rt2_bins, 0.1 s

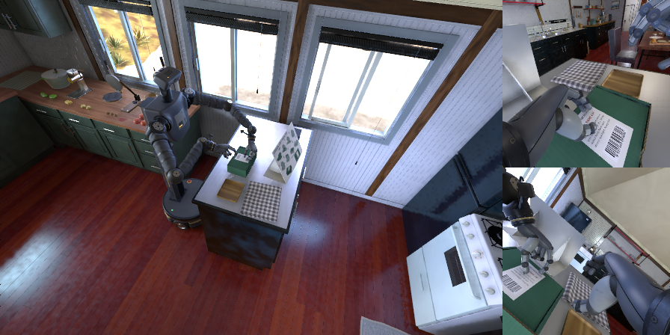R 526 -92 202, 58 4 -82, 81 12 58, 62, tips 15 8 124, 24 85 125, 6 85 125, -10 40 66, -22 40 59. L 608 27 96, -30 -45 -84, -71 69 -12, 28, tips 16 -26 125, 24 -67 125, 8 -71 126, -9 -40 66, -21 -39 60. Base. Camera 918 -1187 1327, -15 67 -73, 96 26 4

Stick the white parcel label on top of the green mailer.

0 131 119 133 128 132 132 90 128 128 128 128 128 128 128 128 128 128 128 128 128 128 128 123 128 133 128 128 128 189 128 128 128 128 128 128 127 129 128 128 128 128 128 128 128 128 128 128
